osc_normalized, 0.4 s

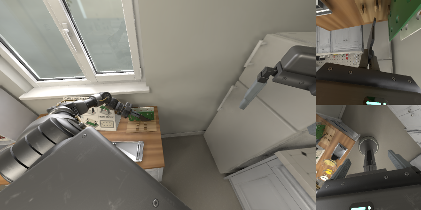R 377 -83 664, 0 0 -100, 0 -100 0, 110. L 457 467 190, 41 -74 -53, 91 34 24, 6. Base. Head 34 46. Camera 116 47 838, 58 39 -72, 57 -82 0

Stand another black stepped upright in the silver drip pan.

[0.000, 0.000, 0.000, 0.000, 0.000, 0.000, -1.00, -0.009, -0.018, 0.031, 0.057, -0.124, -0.423, 1.00, 0.000, 0.000, 0.000, 0.000, 0.000]
